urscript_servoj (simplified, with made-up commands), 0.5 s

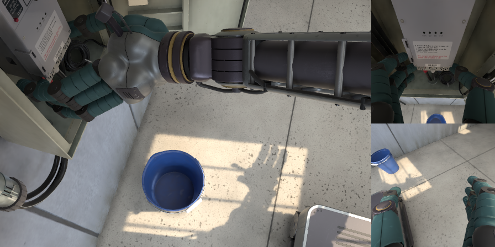R joints 59 93 33 90 -2 15 -27, 615 -63 501, 29 76 -58, 89 -44 -13, 202, tips 0 -119 232, 37 116 235, 0 116 235, -37 116 235. L joints 84 1 16 114 47 -33 49, 200 1045 1242, -2 93 -37, 100 2 0, 103, tips 0 67 232, 37 -88 235, 0 -65 235, -37 -77 235. Torso joints 69. Camera -98 719 1822, 37 10 -92, 28 -96 1
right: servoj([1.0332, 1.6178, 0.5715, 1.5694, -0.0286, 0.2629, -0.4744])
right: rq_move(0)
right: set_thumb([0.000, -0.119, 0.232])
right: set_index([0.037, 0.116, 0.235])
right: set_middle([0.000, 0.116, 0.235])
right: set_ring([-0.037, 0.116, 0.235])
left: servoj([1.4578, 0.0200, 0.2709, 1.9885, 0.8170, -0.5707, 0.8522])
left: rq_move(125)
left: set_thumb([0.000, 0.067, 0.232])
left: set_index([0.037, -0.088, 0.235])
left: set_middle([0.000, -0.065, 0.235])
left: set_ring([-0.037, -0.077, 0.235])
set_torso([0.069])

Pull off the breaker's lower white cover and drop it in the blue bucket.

right: servoj([1.0323, 1.6164, 0.5721, 1.5703, -0.0284, 0.2627, -0.4740])
left: servoj([1.4595, 0.0197, 0.2691, 1.9883, 0.8180, -0.5704, 0.8525])
left: rq_move(150)
left: set_thumb([0.000, 0.030, 0.227])
left: set_middle([0.000, -0.049, 0.234])
left: set_ring([-0.037, -0.078, 0.235])
